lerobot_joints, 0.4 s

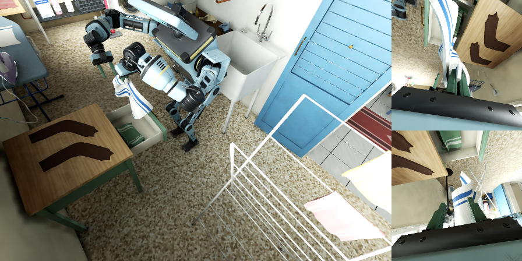R joints 129 46 -92 97 129 -55 -50, 547 -89 1044, 6 76 -64, -100 1 -8, 51. L joints 128 34 -65 94 101 -90 -18, 538 100 1139, 21 -44 -88, 97 17 15, 3. Torso joints 379. Base. Camera 796 889 1806, -43 -40 -81, -77 63 10
{"right_j1.pos": 128.6, "right_j2.pos": 45.5, "right_j3.pos": -91.6, "right_j4.pos": 96.7, "right_j5.pos": 129.4, "right_j6.pos": -54.5, "right_j7.pos": -49.7, "right_grip.pos": 46, "left_j1.pos": 127.7, "left_j2.pos": 34.3, "left_j3.pos": -64.7, "left_j4.pos": 94.5, "left_j5.pos": 100.7, "left_j6.pos": -90.3, "left_j7.pos": -17.6, "left_grip.pos": 3, "t1.pos": 378.7, "forward.pos": 0.0, "left.pos": 0.0, "turn_left.pos": 0.0}

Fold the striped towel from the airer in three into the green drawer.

{"right_j1.pos": 128.2, "right_j2.pos": 45.5, "right_j3.pos": -91.7, "right_j4.pos": 96.6, "right_j5.pos": 129.3, "right_j6.pos": -54.3, "right_j7.pos": -50.0, "right_grip.pos": 46, "left_j1.pos": 126.9, "left_j2.pos": 32.0, "left_j3.pos": -64.8, "left_j4.pos": 90.4, "left_j5.pos": 103.3, "left_j6.pos": -93.3, "left_j7.pos": -27.9, "left_grip.pos": 0, "t1.pos": 381.4, "forward.pos": 0.0, "left.pos": 0.0, "turn_left.pos": 0.0}
